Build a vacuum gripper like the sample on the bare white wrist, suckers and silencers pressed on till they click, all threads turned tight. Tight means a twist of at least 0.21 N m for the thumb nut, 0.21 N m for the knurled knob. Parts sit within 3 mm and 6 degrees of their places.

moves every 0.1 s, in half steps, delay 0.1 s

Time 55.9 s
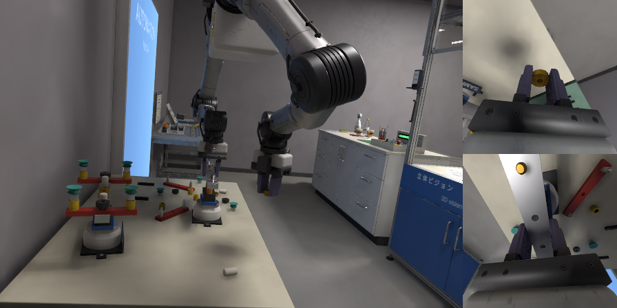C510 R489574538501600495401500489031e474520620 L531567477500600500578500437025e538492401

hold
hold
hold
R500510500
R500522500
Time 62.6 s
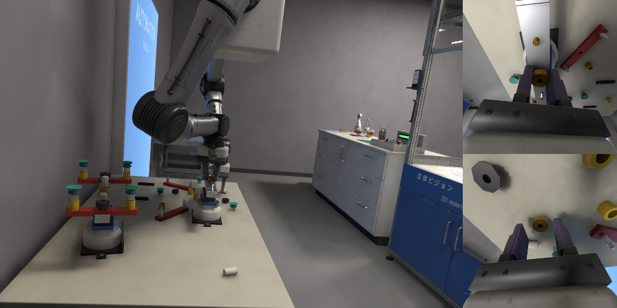C510 R494604602500600500400500502043e478496653 L490575531500600500403500526025e458520456

L500502500500608500500
L500502500500608500500e461474531
L500502500500606500500e487490512
L500502500500606500500e502500499
L498502501500606500500e504502499
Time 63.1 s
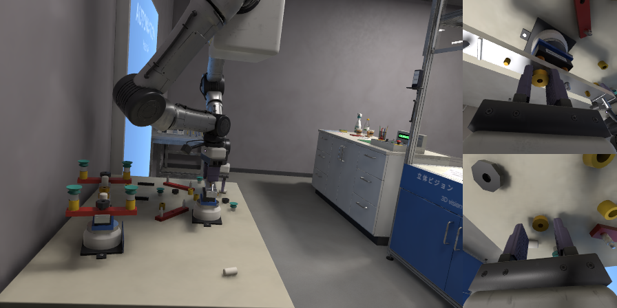C510 R494604602500600500400500502043e478496653 L490575531500600500470500595025e444512465

L498502501500606500500e500500503
L498502501500606500500e496498505
L498502501500606500500e496498505
L500502503500606500500e501500502
L500502503500606500500e501500502
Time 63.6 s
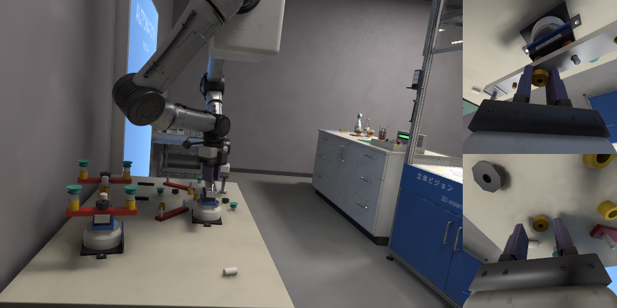C510 R494604602500600500400500502043e478496653 L490575530500600500564500577025e444512465

L500502503500606500500e498498504
L500502503500600500510e481486521
L500502503500562500509
L500502503500522500500
L500502503500504500500
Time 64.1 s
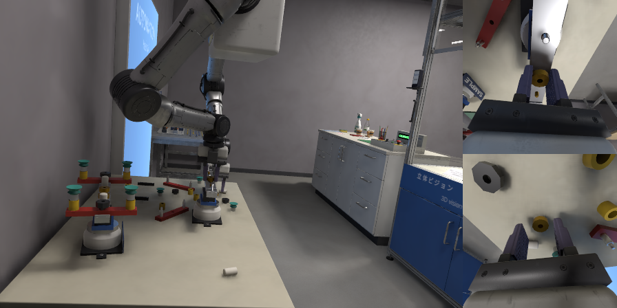C510 R494604602500600500400500502043e478496653 L490575531500600500600500500029e441509468

hold
hold
L502500499500492500500
L500500500500456500500
L500500500500418500500
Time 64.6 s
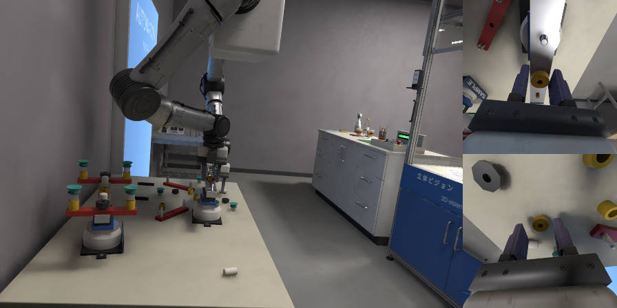C510 R494604602500600500400500502043e478496653 L490576531500600500600500502034e441510468

L502500499500400500500
L502500499500396500500e575542451
L500500500501396502500
L500502500500398503500
L500502500500398500500
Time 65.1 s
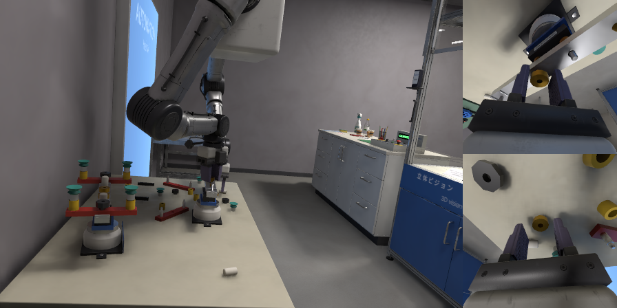C510 R494604602500600500400500502043e478496653 L490575531501600500561500579034e458520456

L501500502500398500500
L500500500500398500500
L500500500501396502500
L500500500500396503500
L501500502498398501500
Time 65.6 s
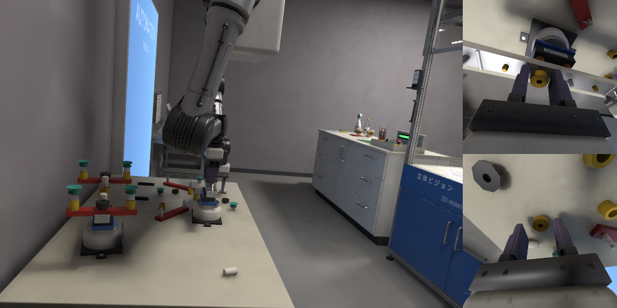C510 R494604602500600500400500502043e478496653 L490576531500600500468500595034e480526449

L501500502500398500500
L500500500500398500500
L500500500500398500500
L500500500501398502500
L500500500500396503500
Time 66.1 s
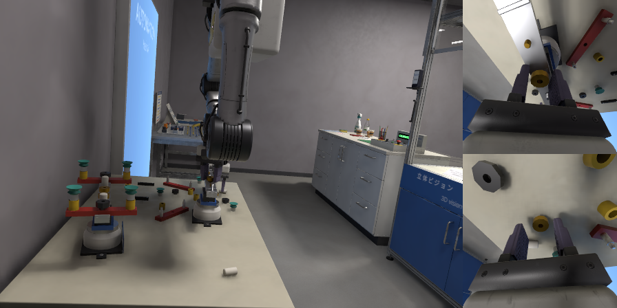C510 R494604602500600500400500502043e478496653 L490576531501600500404501527034e503529450

L500500500498396501500
L501500502500398500500
L501500502500398500500
L500500500500398500500
L500500500500398503500
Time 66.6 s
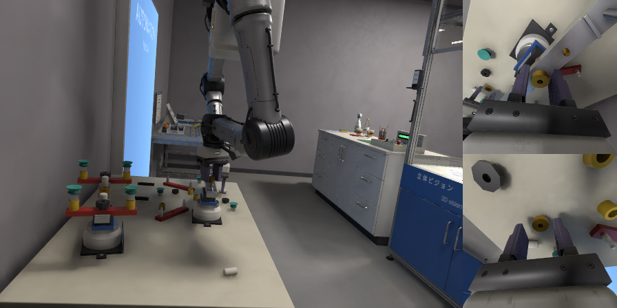C510 R494604602500600500400500502043e478496653 L490576531501600500424501434034e526526457

L500498500500396503500
L501498502500398500500e564470552
L500500503500398500500
L498500501498398501500
L501500502500396500500e551460564
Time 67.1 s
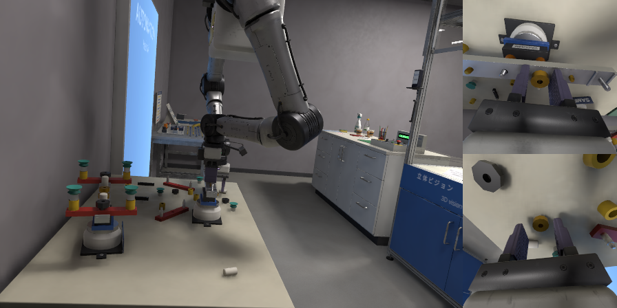C510 R494604602500600500400500502043e478496653 L490576531500600500512500401034e545518472

L500500500500404500500
L499498498498442501500
L500498500498480501500
hold
L500500500501500502466
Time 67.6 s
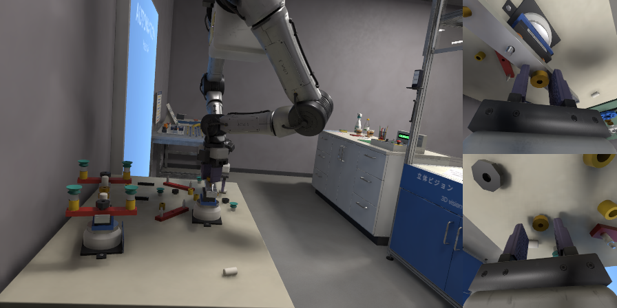C510 R494604602500600500400500502043e478496653 L490575531500600500571499429034e554510484

L501500502
hold
hold
hold
hold
